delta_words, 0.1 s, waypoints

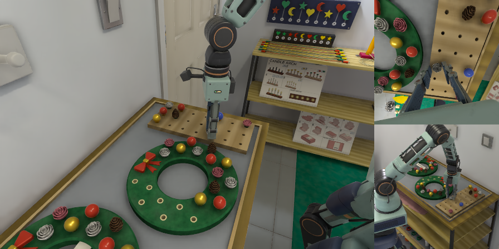R 78 415 545, 0 100 0, -3 0 100, 35. Base. Camera 471, 1 59 81, 100 -1 0

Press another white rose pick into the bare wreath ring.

R down 2 cw 1 B499500500
